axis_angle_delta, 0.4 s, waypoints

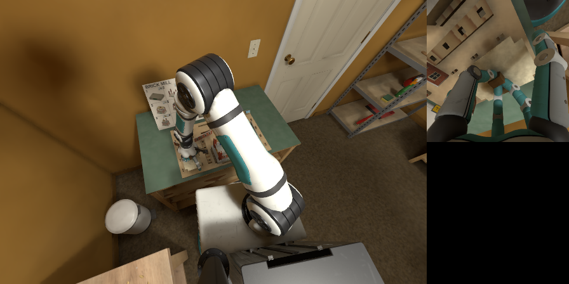R 433 246 63, 0 1 -100, -20 98 1, 15, tips 0 -17 146, 90 -29 145, 8 12 146, -8 12 146, -95 -31 142. Base. Camera 9 179 920, 50 -8 -86, -16 -99 0

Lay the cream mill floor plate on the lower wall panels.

position: 0.5 -3.7 6.9; rotation: -0.01 0.01 -1.00 14.9; gripper: 0.0; thumb: 0.0 1.3 -0.8; index: -0.2 0.1 0.1; middle: -0.6 -1.0 -0.6; ring: 0.5 -1.0 -0.6; little: 0.4 0.2 0.2
base: 0.0 0.0 0.0
